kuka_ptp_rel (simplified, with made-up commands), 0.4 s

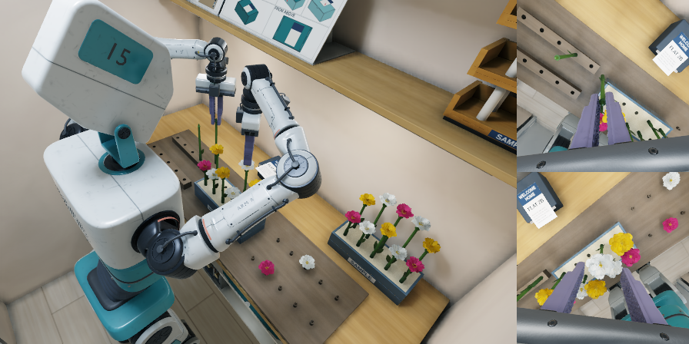R joints 120 20 -89 87 118 -102 118, 424 -62 327, 0 1 -100, -74 -67 0, 58. L joints 127 31 -107 85 -59 96 -88, 476 170 306, 0 0 -100, 67 -74 -1, 11. Torso joints 398. Base. Camera -105 -582 945, 55 49 -68, 72 -69 9

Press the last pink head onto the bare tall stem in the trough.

R: PTP_REL {A1 0.27, A2 12.96, A3 -0.93, A4 13.86, A5 0.41, A6 1.12, A7 0.41}
L: PTP_REL {A1 -0.61, A2 -7.56, A3 0.22, A4 -3.92, A5 2.01, A6 -1.71, A7 3.05}
L: GRIP(7.1)
